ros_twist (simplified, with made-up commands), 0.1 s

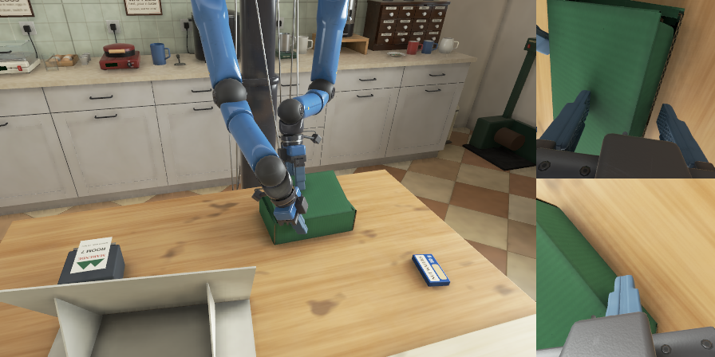R 593 -48 63, -1 42 -91, 83 -50 -24, 0. L 431 -13 110, 34 0 -94, -94 -2 -34, 81. Base. Camera 1283 -341 683, -82 23 -52, 26 97 2

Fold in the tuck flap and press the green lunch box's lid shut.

right_twist: {linear: {x: 0.000, y: 0.000, z: 0.000}, angular: {x: 0.00, y: 0.00, z: 0.00}}
right_gripper: {position: 0.000}
left_twist: {linear: {x: -0.041, y: 0.000, z: -0.047}, angular: {x: -0.01, y: 0.15, z: 0.00}}
left_gripper: {position: 0.080}
cmd_vel: {linear: {x: 0.000, y: 0.000}, angular: {z: 0.00}}
